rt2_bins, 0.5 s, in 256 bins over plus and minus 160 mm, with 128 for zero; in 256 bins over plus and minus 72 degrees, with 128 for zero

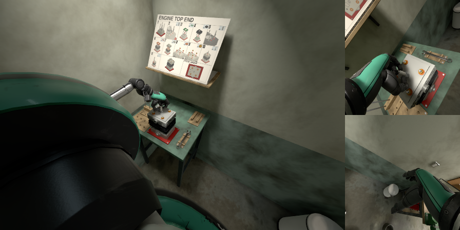R 378 -439 533, 0 0 -100, 100 0 0, 96, tips 15 -12 123, 21 106 124, 4 106 125, -13 107 122, -28 104 102. L 392 461 206, 0 0 -100, -94 34 0, 9, tips 18 -30 106, 18 -64 108, 6 -44 74, -10 -40 66, -21 -39 60. Base. Head 43 45. Camera 60 56 679, 52 48 -71, 68 -73 0

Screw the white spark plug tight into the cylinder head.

0 128 128 128 128 128 128 0 128 128 128 128 128 128 128 128 128 128 128 128 128 128 128 125 129 128 129 128 225 230 128 128 128 128 128 128 128 128 128 128 128 128 128 128 128 128 128 128 128 128
